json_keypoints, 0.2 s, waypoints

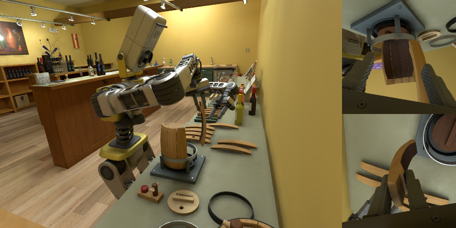R 367 40 306, 22 10 -97, -88 -40 -24, 21. L 403 206 208, -35 -71 -61, 74 -61 29, 70. Base. Camera 557 -791 554, -36 88 -31, 93 37 -5
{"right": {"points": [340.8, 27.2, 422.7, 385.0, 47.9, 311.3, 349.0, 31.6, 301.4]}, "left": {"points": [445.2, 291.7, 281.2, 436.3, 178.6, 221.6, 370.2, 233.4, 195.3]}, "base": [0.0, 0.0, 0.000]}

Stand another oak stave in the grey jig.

{"right": {"points": [347.9, -6.7, 423.3, 384.8, -6.4, 308.7, 364.6, -6.4, 304.1]}, "left": {"points": [463.5, 271.8, 274.9, 454.5, 179.7, 188.0, 414.5, 246.7, 160.5]}}
